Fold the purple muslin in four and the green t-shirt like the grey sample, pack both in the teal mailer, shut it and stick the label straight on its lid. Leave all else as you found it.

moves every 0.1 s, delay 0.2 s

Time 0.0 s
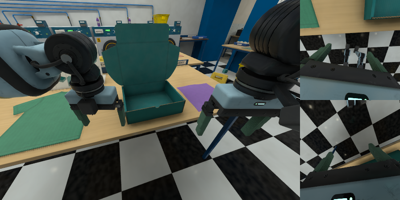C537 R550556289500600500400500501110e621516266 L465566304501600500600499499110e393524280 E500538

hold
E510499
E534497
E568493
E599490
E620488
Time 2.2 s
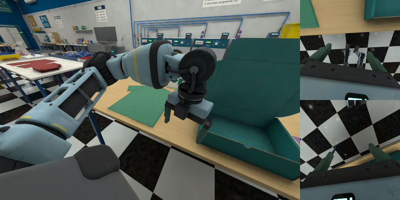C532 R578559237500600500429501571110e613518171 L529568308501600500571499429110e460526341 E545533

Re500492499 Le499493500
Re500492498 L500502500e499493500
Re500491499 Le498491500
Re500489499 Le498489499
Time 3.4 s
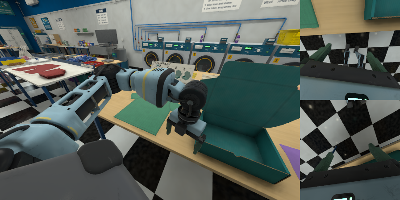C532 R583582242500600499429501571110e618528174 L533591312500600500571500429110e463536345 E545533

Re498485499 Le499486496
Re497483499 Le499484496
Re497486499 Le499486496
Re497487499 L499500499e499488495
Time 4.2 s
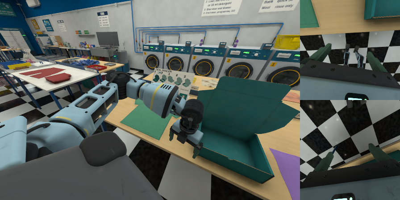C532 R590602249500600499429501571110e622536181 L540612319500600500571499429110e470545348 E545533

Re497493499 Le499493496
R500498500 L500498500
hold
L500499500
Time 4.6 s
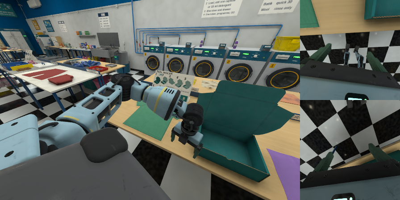C532 R593608252500600499429501571110e624538184 L543617322500600500571499429110e473547349 E545533

hold
hold
R500499500
hold
E494500
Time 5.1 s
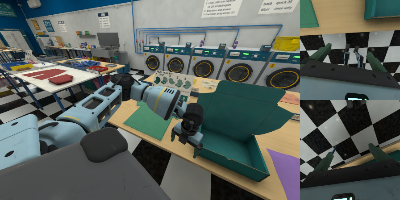C532 R593608251500600499429501571110e623537184 L543617322500600500571499429110e472547349 E545533

E473502
E441506
E406510
E381512
E370513
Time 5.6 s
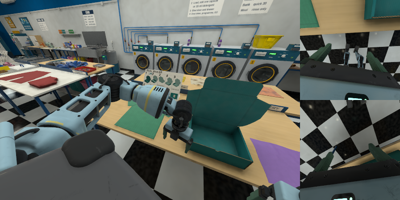C533 R586607269500600499417501555110e630537209 L523617329501600500583499445110e449546340 E533534

E374512
E394510
E429507
hold
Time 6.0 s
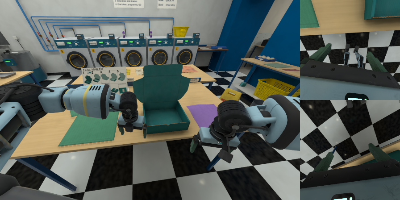C536 R557606304501600500401501510110e624536271 L474616328501600500599499490110e403545304 E506537

hold
hold
hold
hold
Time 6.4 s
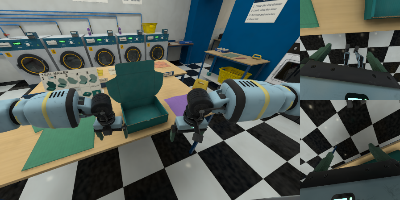C537 R543606314501600500400501492110e614536293 L456615321501600500600499508110e391545285 E495538

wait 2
E502510
E507534
E514562
E518580
E517575
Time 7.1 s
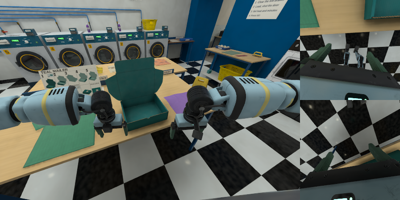C540 R543605314501600500400501493110e615535292 L457614322501600500600499507110e391544286 E496540

E511551
hold
hold
hold
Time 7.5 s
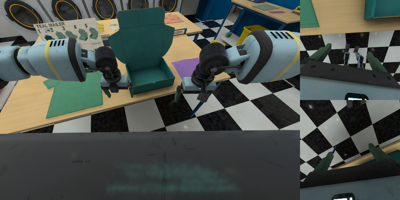C557 R550599314501600500400501500110e619529288 L464608329501600500600499500110e396538298 E500558

hold
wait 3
B501499500
B502497501
B503494502
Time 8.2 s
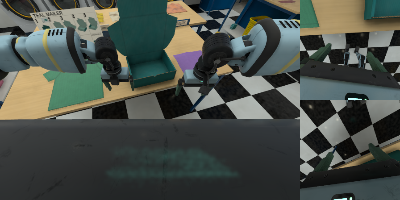C559 R550599315501600500400501501110e620528287 L465608330501600500600499499110e396537300 E500560

B504491503
B506488503
B507486504
B508484505
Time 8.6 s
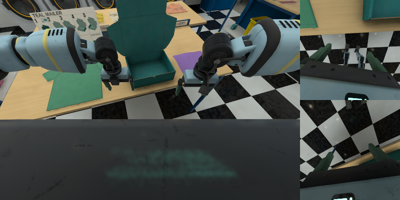C559 R550599315501600500400501501110e620528288 L465608330501600500600499499110e396537300 E500560

B510482505
B511480506
B512477507
B513475507
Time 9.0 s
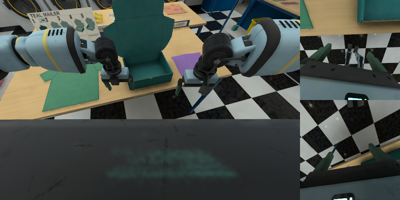C559 R550598315501600500400501501110e619528287 L465608330501600500600499499110e395537299 E500560

B514473508
B515472508
B515470509
B516468510
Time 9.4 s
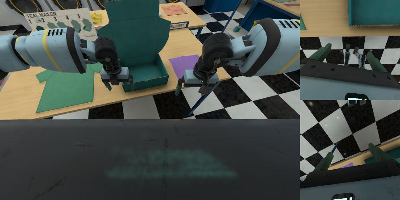C559 R550599315501600500400501501110e618528286 L465608330501600500600499499110e395537299 E500560

B518467510
B519466510
B519464510
B519463511
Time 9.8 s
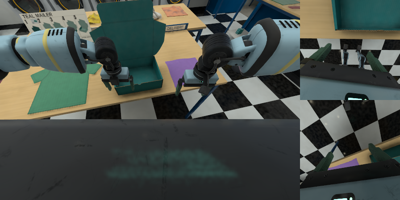C559 R550599315501600500400501501110e618528286 L465608330501600500600499499110e394537299 E500560

B519462511
B520462511
B521461512
B521460512
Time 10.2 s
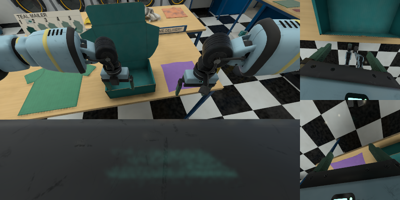C559 R550599315501600500400501501110e618528286 L465608330501600500600499499110e394537299 E500560

B521461512
B521460512
B521460512
B521460511
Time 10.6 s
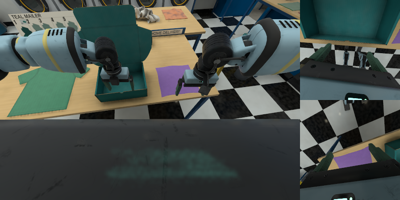C559 R550599315501600500400501501110e618528286 L465608330501600500600499499110e394537299 E500560

B521460511
B521461512
B520462512
B520463511
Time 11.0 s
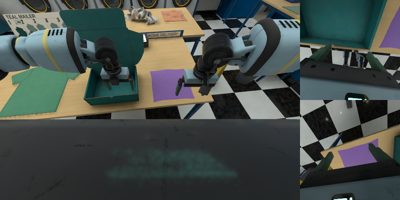C559 R550599315501600500400501501110e618528286 L465608330501600500600499499110e394537299 E500560

B519463511
B519464510
B518466510
B517467510
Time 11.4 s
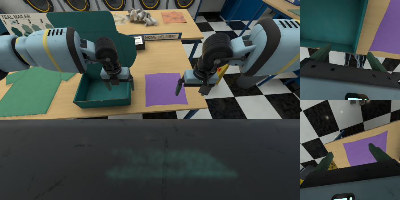C559 R550599315501600500400501501110e618528286 L465608330501600500600499499110e395537299 E500560

R499500500 B516469509
B515471508
B515473508
B514474508
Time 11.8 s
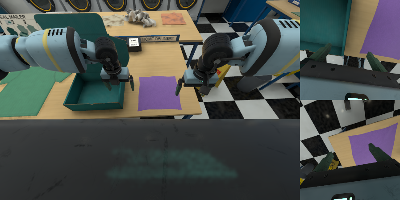C559 R550599315501600500400501501110e618528286 L465608330501600500600499499110e395537299 E500560

B513476507
B511478507
B510481506
B509483505
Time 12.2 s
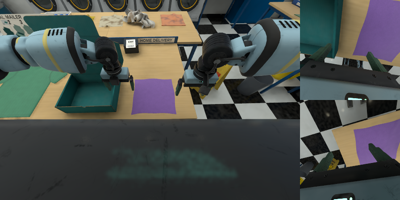C559 R550599315501600500400501501110e619528287 L465608330501600500600499499110e396537299 E500560

B507485504
B506487504
B505490503
B504493502
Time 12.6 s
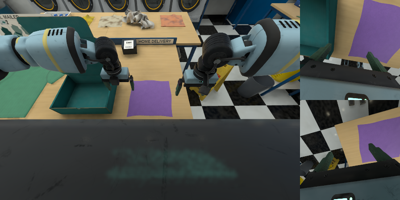C559 R550599314501600500400501501110e619528287 L465608330501600500600499499110e396537299 E500560

B503495501
hold
hold
hold
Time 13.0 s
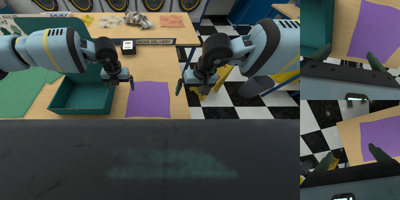C559 R550599315501600500400501501110e620528287 L465608330501600500600499499110e396537299 E500560

hold
hold
hold
R499501502500503500500 L501500500500497500500
